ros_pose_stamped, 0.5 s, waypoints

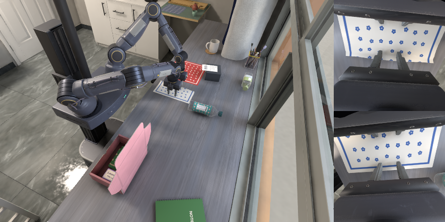R 441 246 23, 0 10 -99, 100 0 0, 40. L 443 333 22, 0 -11 -99, -100 0 0, 40. Base. Camera 751 -632 891, -24 62 -75, 92 40 4
right_pose: {position: {x: 0.4414, y: 0.2459, z: 0.0231}, orientation: {x: -0.708, y: -0.705, z: -0.035, w: 0.038}}
right_gripper: {position: 0.0398}
left_pose: {position: {x: 0.4428, y: 0.3325, z: 0.0221}, orientation: {x: 0.704, y: -0.708, z: 0.039, w: 0.039}}
left_gripper: {position: 0.0398}
base: {forward: 0.0000, left: 0.0000, turn_left: 0.000}

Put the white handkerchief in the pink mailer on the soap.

right_pose: {position: {x: 0.4414, y: 0.2459, z: 0.0123}, orientation: {x: -0.708, y: -0.704, z: -0.036, w: 0.038}}
right_gripper: {position: 0.0298}
left_pose: {position: {x: 0.4432, y: 0.3322, z: 0.0112}, orientation: {x: 0.704, y: -0.708, z: 0.039, w: 0.037}}
left_gripper: {position: 0.0298}
base: {forward: -0.0001, left: -0.0001, turn_left: 0.000}
